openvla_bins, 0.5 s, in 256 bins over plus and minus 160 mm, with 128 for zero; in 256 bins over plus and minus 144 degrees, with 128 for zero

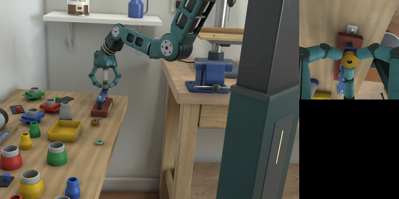R -181 -44 1408, -6 94 33, 92 18 -35, 28, tips 0 -22 136, 20 12 136, -19 11 136. Base. Camera 501, 6 -94 -33

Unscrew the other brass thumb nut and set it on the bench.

128 128 129 128 125 127 14 128 138 121 113 119 117 143 119 116 128 128 128
